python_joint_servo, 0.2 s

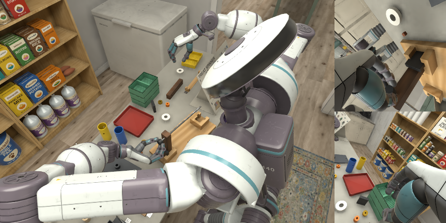R joints 143 100 -115 125 103 -52 -16, 530 -414 1150, 15 14 -98, 77 61 21, 34, tips 21 31 153, 33 85 155, 9 85 154. L joints -55 138 36 118 -7 55 -62, 392 28 983, -21 -97 -6, 84 -22 49, 16, tips 21 -38 153, 34 -72 154, 9 -78 155. Torso joints 505. Base. Camera -5 470 1907, 39 -52 -76, -84 -54 -6
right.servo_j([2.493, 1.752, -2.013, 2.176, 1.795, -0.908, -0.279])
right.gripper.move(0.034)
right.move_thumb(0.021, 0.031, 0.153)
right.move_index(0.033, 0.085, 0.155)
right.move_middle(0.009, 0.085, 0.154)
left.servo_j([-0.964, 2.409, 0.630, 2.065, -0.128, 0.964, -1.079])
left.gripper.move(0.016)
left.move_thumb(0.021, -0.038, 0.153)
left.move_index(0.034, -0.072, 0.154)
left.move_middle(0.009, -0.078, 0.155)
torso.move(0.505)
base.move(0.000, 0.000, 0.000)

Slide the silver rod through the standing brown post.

right.servo_j([2.493, 1.753, -2.013, 2.177, 1.795, -0.907, -0.279])
right.move_thumb(0.021, 0.030, 0.153)
right.move_middle(0.009, 0.086, 0.154)
left.servo_j([-0.975, 2.428, 0.645, 2.072, -0.118, 0.937, -1.072])
left.gripper.move(0.001)
left.move_thumb(0.024, -0.066, 0.143)
left.move_index(0.031, -0.060, 0.149)
left.move_middle(0.008, -0.062, 0.148)
